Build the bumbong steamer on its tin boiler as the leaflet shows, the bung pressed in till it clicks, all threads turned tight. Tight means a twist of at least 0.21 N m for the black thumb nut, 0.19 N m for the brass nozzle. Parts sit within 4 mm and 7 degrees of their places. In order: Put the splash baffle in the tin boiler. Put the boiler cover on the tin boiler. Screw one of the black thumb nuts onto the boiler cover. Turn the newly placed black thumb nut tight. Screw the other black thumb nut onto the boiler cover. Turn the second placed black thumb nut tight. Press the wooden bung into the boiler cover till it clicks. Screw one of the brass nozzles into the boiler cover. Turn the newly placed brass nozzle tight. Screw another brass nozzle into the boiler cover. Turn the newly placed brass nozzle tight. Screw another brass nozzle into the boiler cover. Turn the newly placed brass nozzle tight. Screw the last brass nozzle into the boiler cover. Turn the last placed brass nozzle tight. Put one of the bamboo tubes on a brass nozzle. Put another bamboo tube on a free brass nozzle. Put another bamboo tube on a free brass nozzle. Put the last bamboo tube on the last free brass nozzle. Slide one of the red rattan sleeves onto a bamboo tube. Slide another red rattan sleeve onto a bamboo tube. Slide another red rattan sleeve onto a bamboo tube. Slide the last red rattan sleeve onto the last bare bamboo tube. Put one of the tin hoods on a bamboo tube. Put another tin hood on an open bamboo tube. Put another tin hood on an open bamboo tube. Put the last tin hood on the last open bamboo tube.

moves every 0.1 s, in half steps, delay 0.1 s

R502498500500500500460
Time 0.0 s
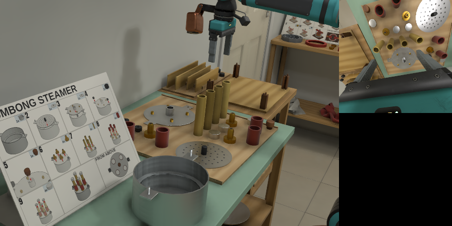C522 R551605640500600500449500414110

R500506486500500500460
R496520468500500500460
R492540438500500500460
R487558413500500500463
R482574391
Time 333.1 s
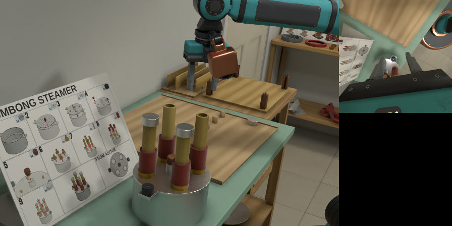C522 R535607561500600500599500517054

R580560627500526500500
R580562627502526500500
R582562627502526500500
R582562627502526500500
R583560629502524500500
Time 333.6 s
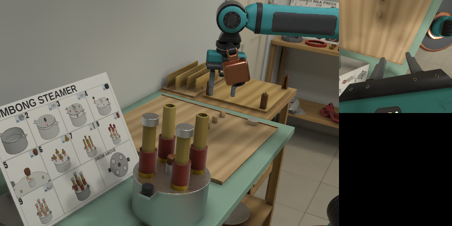C522 R552621589500600500600500497054

R581560629502524500500
R580562627502524500500
R578562627502522500500
R580562627502522498500
R580560627502520498500
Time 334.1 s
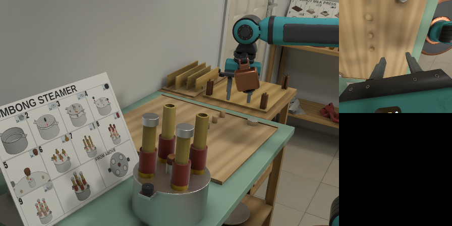C522 R570635617499600499598500479054

R578562625502518500500
R573562616504514500500
R563562601504512500500
R548562577504510498500
R533562554
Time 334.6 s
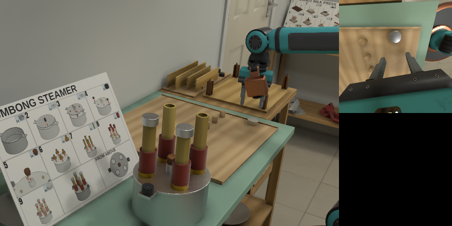C522 R586649642499600499594500467054

R518554530
R508542513502502500500
R502524504
hold
hold
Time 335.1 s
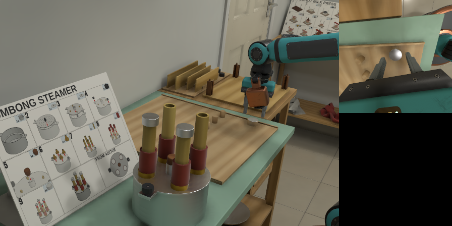C522 R589659647500600500594500465054

hold
hold
hold
R500498498
R500498496
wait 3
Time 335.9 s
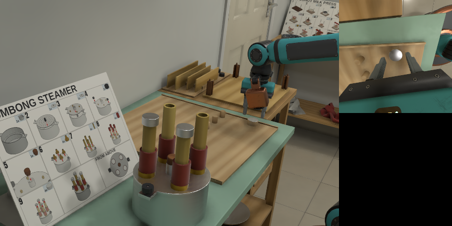C522 R589659647500600500594500465054

R500518496
R499534494
R499538494
R500524498
R502510500
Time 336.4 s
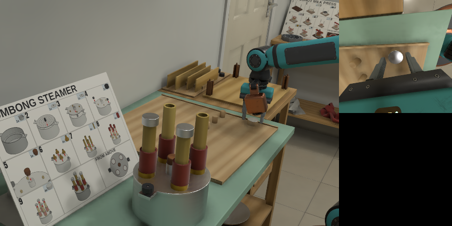C522 R589665646500600500594500465054

R502504500500500500460
R502500500500500500460
R502500498500500500460
R502498498500500500461
R500494498
R499476494
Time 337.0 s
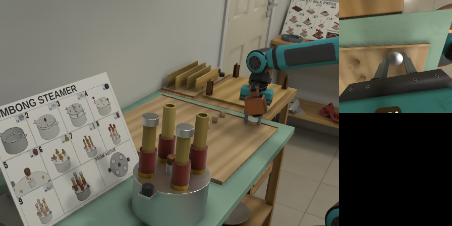C522 R589665646500600500594500465038

R494452483
R482430452
R466420420
R452420389
R446424372
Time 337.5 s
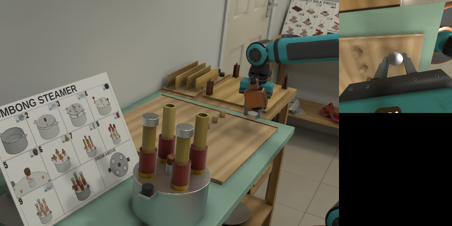C522 R585654637501600501594500465038

R443428364
R440430362
R440430360
R440432360
R442432360498502502500
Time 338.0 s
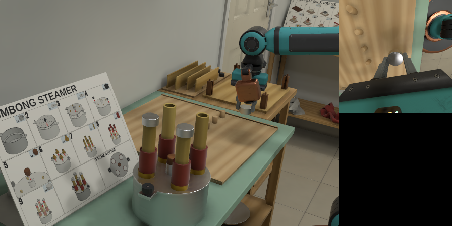C522 R571638608501600501594500465038

R440430360
R442430360
R440430360
R440432360
R440430360
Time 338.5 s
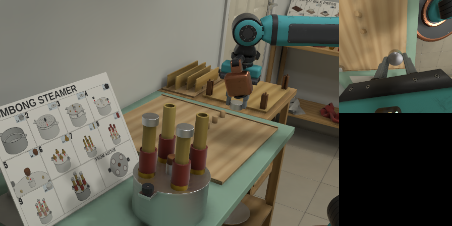C522 R558623578500600502593501464038

R440432360496502500500
R440430360
R440432360
R440432360
R442432362
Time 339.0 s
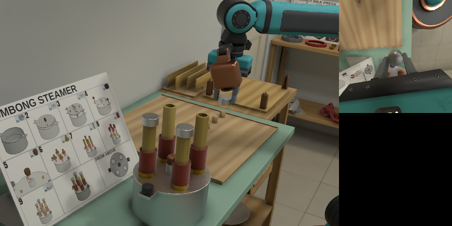C522 R544608547500600501593500463038

R443434366
R448442377
R454454391
R465474412
R473492431
